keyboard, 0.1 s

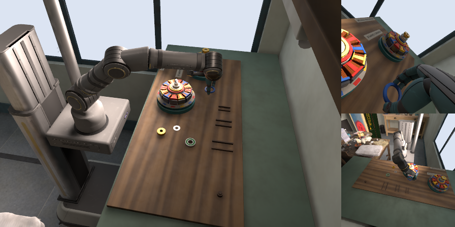R 163 652 825, 1 100 0, 33 0 94, 37, tips 13 14 105, 20 64 105, 5 63 105. Base. Camera 765, 0 69 72, 100 0 0

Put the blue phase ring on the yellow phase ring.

> a26 r9 w6 q6 x15
